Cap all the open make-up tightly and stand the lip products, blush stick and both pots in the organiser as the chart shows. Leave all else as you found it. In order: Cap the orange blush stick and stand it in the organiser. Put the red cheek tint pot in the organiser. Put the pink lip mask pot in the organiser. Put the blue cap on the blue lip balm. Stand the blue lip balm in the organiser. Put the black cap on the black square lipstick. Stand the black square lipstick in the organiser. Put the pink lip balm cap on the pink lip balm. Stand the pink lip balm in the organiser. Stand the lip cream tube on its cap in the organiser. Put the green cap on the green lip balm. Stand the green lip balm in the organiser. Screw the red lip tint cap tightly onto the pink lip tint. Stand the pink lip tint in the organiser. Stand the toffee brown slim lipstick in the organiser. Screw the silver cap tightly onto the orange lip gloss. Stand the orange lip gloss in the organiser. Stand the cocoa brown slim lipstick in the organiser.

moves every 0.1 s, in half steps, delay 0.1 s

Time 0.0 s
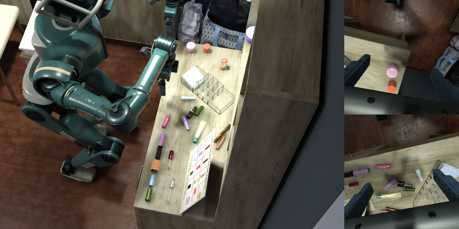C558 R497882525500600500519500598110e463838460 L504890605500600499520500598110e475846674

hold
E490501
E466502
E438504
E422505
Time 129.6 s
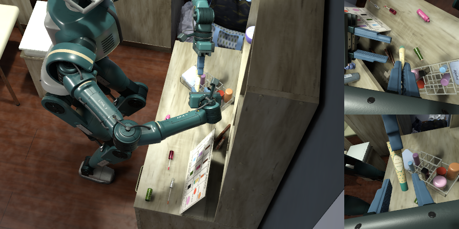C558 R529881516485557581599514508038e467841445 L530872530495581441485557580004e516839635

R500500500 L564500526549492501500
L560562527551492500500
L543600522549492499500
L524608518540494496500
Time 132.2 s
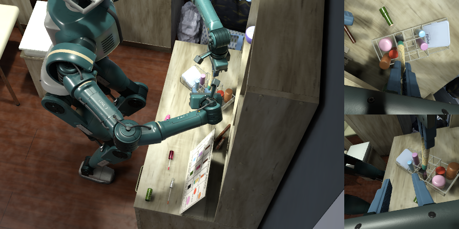C558 R529881516485557581599514509038e468841445 L545885538500600501475499597005e517829607

L504494501517500480500
L504496501515500483500
L502500500510500488500
L502500502507500493500
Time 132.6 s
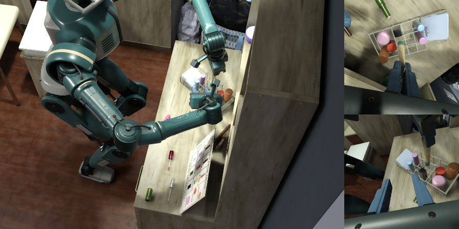C558 R529881516485557581599514509038e468841445 L546884538511599511475492596005e516827603

hold
L500500500
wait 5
L498502498
hold
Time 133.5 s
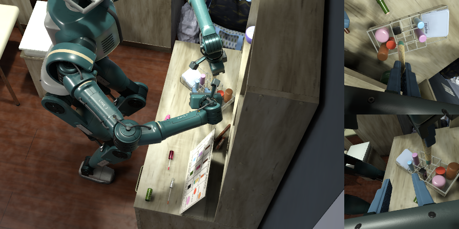C558 R529881516485557581599514509038e468841445 L546884538515598514474490596005e516826602

hold
hold
L502504502500500498500
L502508502
L502516502
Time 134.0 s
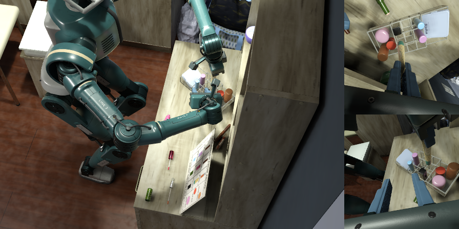C558 R529881516485557581599514509038e468841445 L546885538515598514474491596005e516826602

L500522500
L500524500
L500524500
L500524500
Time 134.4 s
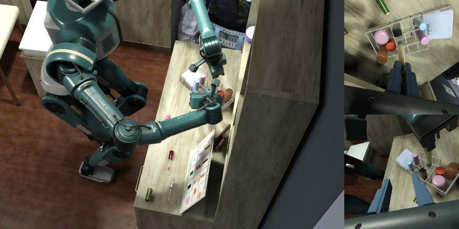C558 R529881516485557581599514509038e468841445 L546888538515598514474491596005e516828602

L500522500500500498500
L500522500
L500522500
L500514500
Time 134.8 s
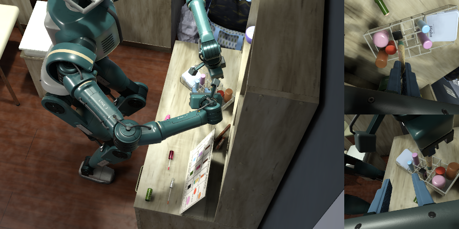C558 R529881516485557581599514509038e468841445 L546894538516598514474491596005e516831602

hold
hold
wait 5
L500512500
L500524500
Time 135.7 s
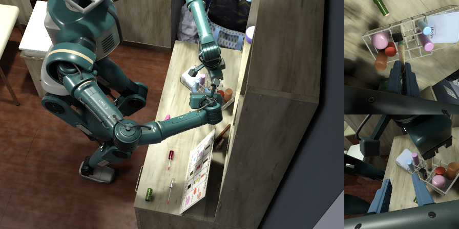C558 R529881516485557581599514509038e468841445 L546895538516598513474491596005e516832602

L500530500
L500528500
L500524500
L500516500
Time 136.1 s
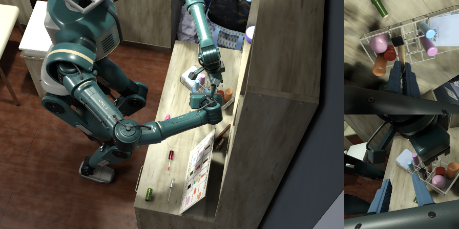C558 R529881516485557581599514509038e468841445 L546901538516598514474491596005e516835601

L500508502
hold
L500502500
L500502500
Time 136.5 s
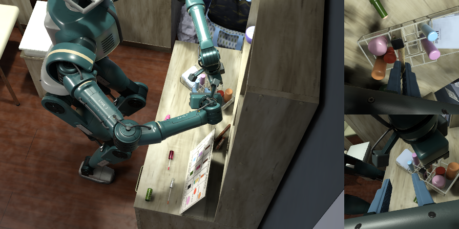C558 R529881516485557581599514509038e468841445 L546903538516598513474491596005e516835602

L500502500502500500514
hold
hold
hold
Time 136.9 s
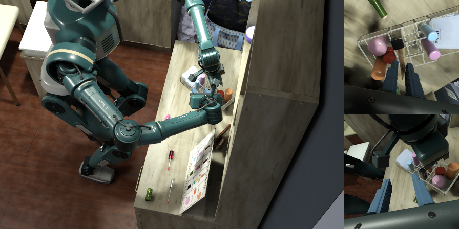C558 R529881516485557581599514509038e468841445 L546903538516598514474490596019e516836601

hold
hold
R484492472481520526497 L500468500498494500500
R469486443459540553500 L500438498496482499516
R460494428451550560500e469436475 L495438493491450494500e498466498
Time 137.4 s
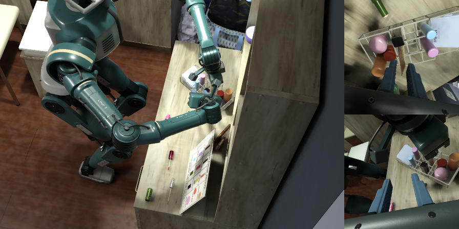C558 R526880510485566574594532491035e465835442 L546896538516598514468492595020e516832602

R457514425450554559500e468446480 L489462486484418493500e497476494
R458524422451558552500 L486486478482402491500
R458528422450562548500 L481502473484400491500
R457530423449566542500 L478514472484400491500
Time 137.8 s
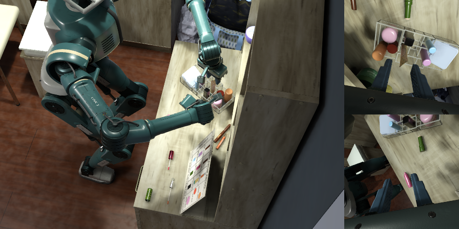C558 R517884494482583553561551440035e457826438 L543892534513598512416504555035e515830599

R459532424448568539500 L481520473484398491500
R459532424449570532500 L483522475484398493500
R461532424448572528500e472474491 L481524475485400495500
R459534424447574522500e471488489 L481526475487400494500
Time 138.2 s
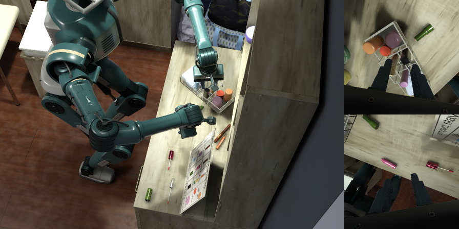C558 R508891477482594528508530405035e450821435 L539897528509599509402511481035e515833595

R461534426448574516500e469504486 L483528477487398494500
R461536424449576510500e464516483 L486528478489398494500
R461534424448578504500e466520484 L484528479489398496500
R461536426449578498500e466528484 L484530479489398498500
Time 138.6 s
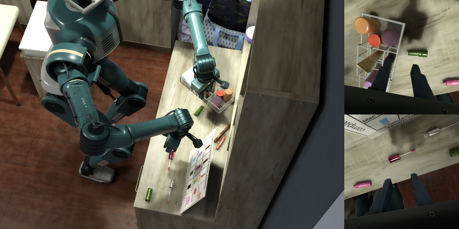C558 R499899461482598500453491412035e443823432 L535903524506600506443509418035e514837592

R461536426447578492500e467522486 L486530478489398498500
R461536426448578486500e467522488 L484530479491398498500
R463534426449576479500e469526490 L484530481494398499500
R464536428450574473500 L486530482494398499500
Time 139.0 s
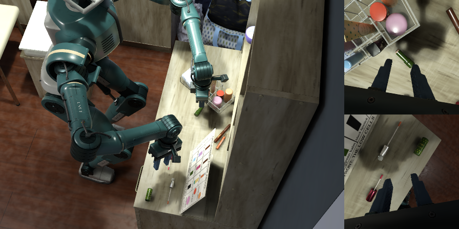C558 R491906445484595472412474460035e436829429 L532909519503600503515503401035e512842589

R464538430451570469500e472532491 L486530482494400499500
R468536439457562468500 L489530486494408501500
R474532448463552468500 L492526489494422501500
R483524465473538475500 L495520493496444501500
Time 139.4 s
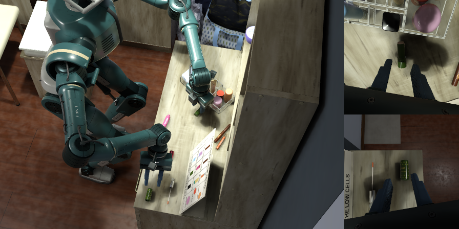C558 R484914431487585449401492511035e431835428 L530916516500600500574500433035e511846587

R490514480483522485500 L497510496498466500500
R494506491493510493500 L500504498500484500500
R497502496
R500502500500500500500
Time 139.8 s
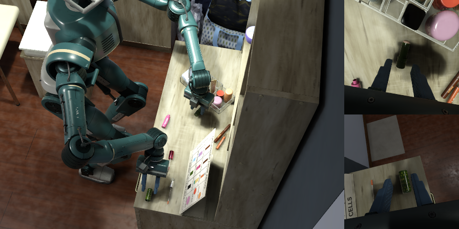C558 R483916428488582444402500522035e430836428 L530917515500600500584500446035e510847586

hold
R500500500
hold
hold
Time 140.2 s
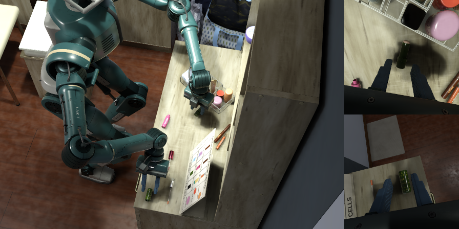C558 R483916428488582444402500522035e431836428 L530917515500600500584500445035e510847586

hold
hold
hold
R498498502
R496498503
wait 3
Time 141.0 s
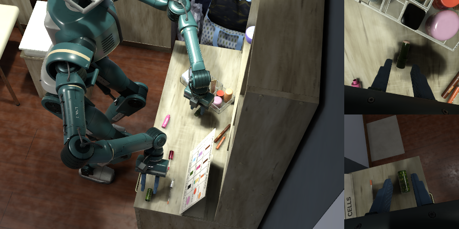C558 R482916429488582444402500522035e430836428 L530917515500600500584500445035e510847586

R500512502 L498506498
R501522504498502500500 L497512496
R501528504 L497520496
R500528502e509516502 L500526498
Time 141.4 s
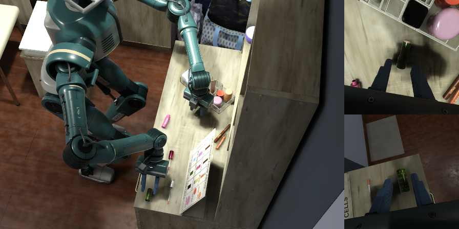C558 R482920429487582444403500522035e433837428 L529919515500600500584500445035e510848586

R498528500 L500528500
R500526500 L500526502
R502514500 L500514500
R500504500 L500504500
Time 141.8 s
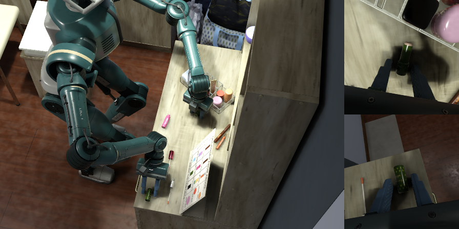C558 R482924429487582444403500523035e434839429 L529924515500600500584500445035e509851585

R500502500 L500500500
R500502500502500500466 L500500500500500500465
hold
hold
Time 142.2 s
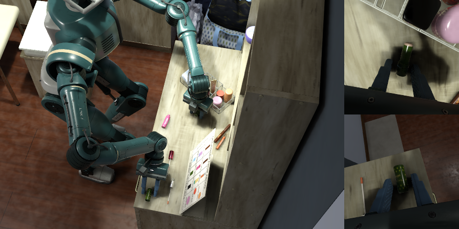C558 R482924430487582444403499523026e434839429 L529924515500600500584500445026e509851585

hold
hold
hold
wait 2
R506470509503486506500 L502470500494512503500
